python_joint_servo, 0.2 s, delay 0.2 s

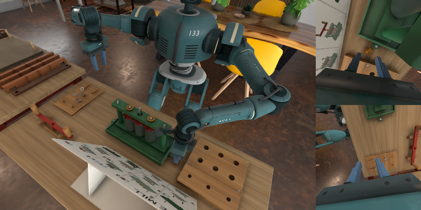R joints 97 79 -74 131 -74 106 -26, 310 -306 1027, 1 0 -100, 99 -16 1, 41. L joints 83 35 -90 90 84 -85 -35, 503 156 864, 1 -1 -100, -100 -1 -1, 44. Torso joints 355. Base. Camera 846 181 1475, -66 -24 -72, -38 92 5
right.servo_j([1.700, 1.375, -1.292, 2.287, -1.284, 1.848, -0.459])
right.gripper.move(0.041)
left.servo_j([1.445, 0.610, -1.574, 1.563, 1.468, -1.485, -0.606])
left.gripper.move(0.044)
torso.move(0.355)
base.move(0.000, 0.000, 0.000)

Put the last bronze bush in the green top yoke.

right.servo_j([1.700, 1.374, -1.292, 2.287, -1.284, 1.849, -0.458])
left.servo_j([1.432, 0.618, -1.557, 1.532, 1.506, -1.477, -0.715])
